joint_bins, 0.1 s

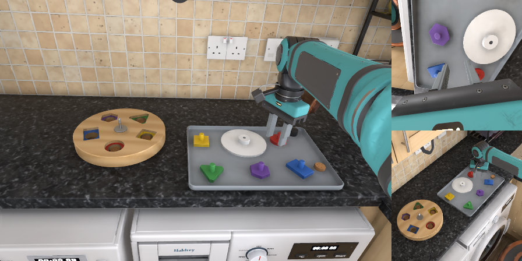R joints 8 -3 100 1 83 56, 620 -78 83, 1 1 -100, 90 44 1, 37. Camera 49 201 476, 83 -8 -55, -7 -100 5

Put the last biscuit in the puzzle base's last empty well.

137 127 129 128 128 122 85
